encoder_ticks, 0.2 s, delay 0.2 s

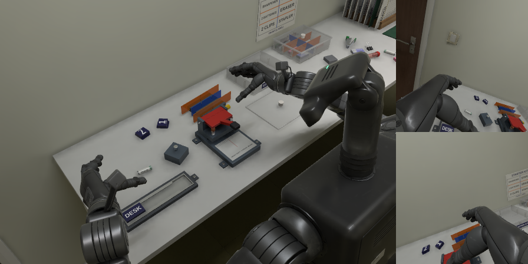R joints 63 40 -36 135 22 -84 106, 531 -108 217, 57 64 -52, 81 -53 25, 96, tips 15 -12 123, 21 106 124, 4 106 125, -13 107 122, -28 104 102. L joints 10 59 52 128 89 -76 66, 409 365 270, 44 -76 -48, -89 -43 -13, 96, tips 15 12 123, 21 -106 124, 4 -106 125, -13 -107 122, -28 -104 102. Torso joints 169. Base. Camera -125 519 869, 59 -42 -69, -62 -79 -5
2760,2504,1637,3589,2297,1095,3255,96,15,-12,123,21,106,124,4,106,125,-13,107,122,-28,104,102,2167,2722,2635,3503,3062,1189,2799,96,15,12,123,21,-106,124,4,-106,125,-13,-107,122,-28,-104,102,169,0,0,2048

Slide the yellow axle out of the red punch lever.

2764,2499,1633,3589,2294,1090,3255,96,15,-12,123,21,106,124,4,106,125,-13,107,122,-28,104,102,2166,2718,2638,3500,3064,1187,2794,96,15,12,123,21,-106,124,4,-106,125,-13,-107,122,-28,-104,102,169,0,1,2047
